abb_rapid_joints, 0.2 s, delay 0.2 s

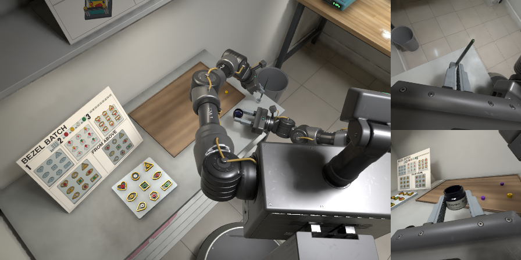R joints 47 10 -98 64 20 23 -124, 539 141 88, 26 97 0, 97 -26 0, 42. L joints 75 11 -95 48 -44 21 51, 676 32 102, 11 -64 -76, -99 -17 0, 5. Torso joints 860. Base. Camera -264 350 1267, 52 -2 -86, 4 -100 4
T_ROB_R: MoveAbsJ [47.0,9.6,-98.0,64.0,19.9,23.1,-123.7], vmax, fine, tool0;
T_ROB_R: g_MoveTo 41.8;
T_ROB_L: MoveAbsJ [74.9,11.3,-95.0,48.0,-44.2,21.5,50.9], vmax, fine, tool0;
T_ROB_L: g_MoveTo 5.4;
Set_torso [860.2];
Set_base [0.0,0.0,0.0];

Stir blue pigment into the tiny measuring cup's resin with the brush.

T_ROB_R: MoveAbsJ [47.0,9.7,-98.0,64.1,19.9,23.1,-123.7], vmax, fine, tool0;
T_ROB_R: g_MoveTo 32.7;
T_ROB_L: MoveAbsJ [74.7,12.6,-94.4,49.6,-44.5,20.8,50.6], vmax, fine, tool0;
T_ROB_L: g_MoveTo 0.0;
Set_base [0.1,0.0,0.0];
